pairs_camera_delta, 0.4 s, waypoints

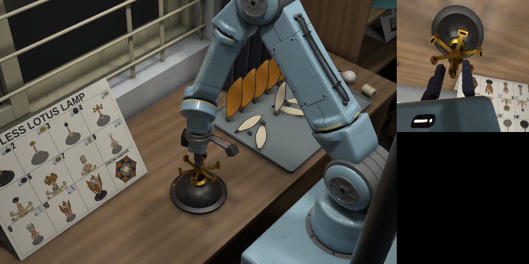R 0 77 1394, -2 74 67, -27 65 -71, 35. Base. Camera 1139, 2 -74 -67

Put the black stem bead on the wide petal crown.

position x=+20 y=-46 z=-26 rotation rx=+0.1 ry=+0.3 rz=+0.4 grip=+3
